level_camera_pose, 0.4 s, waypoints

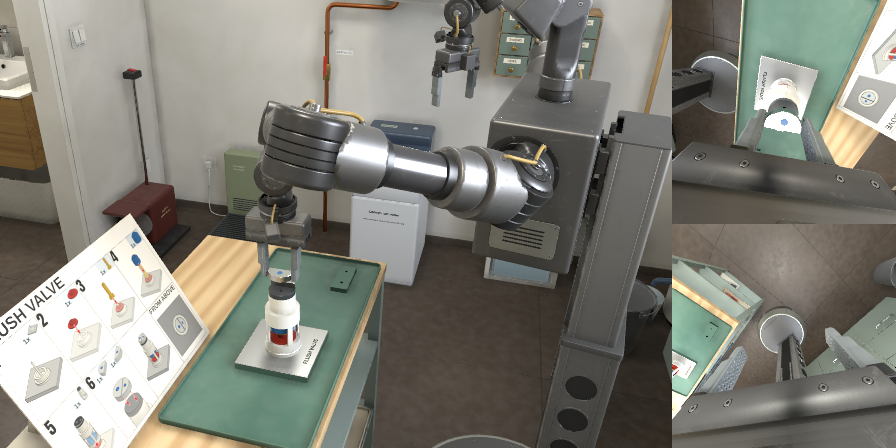R 303 456 1534, 0 100 0, 80 0 61, 110. L -92 635 990, 1 100 1, -97 0 25, 48. Camera 838, 1 47 88, 100 -2 0
R576614633500600500580500561110 L477659498501600501403500525048

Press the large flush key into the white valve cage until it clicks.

R576614634 L477662498500600500403500525039
